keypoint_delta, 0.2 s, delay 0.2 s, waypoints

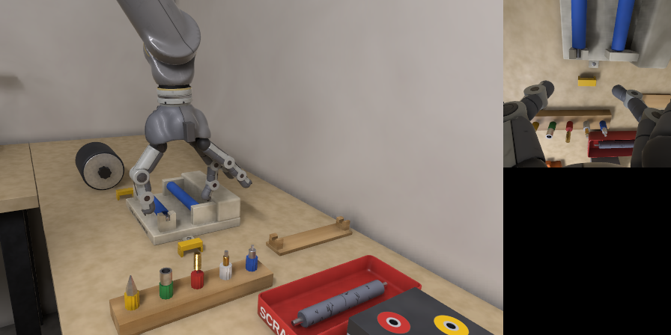R -121 264 650, 5 100 3, 85 -6 53, 93, tips 0 -65 176, 30 124 157, 0 51 178, -30 124 157. Base. Camera 1175, 1 30 96, 100 -5 0

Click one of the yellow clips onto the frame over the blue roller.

R520519487504494500473507482t500509500i500501500m500488500r500500500 B500500500
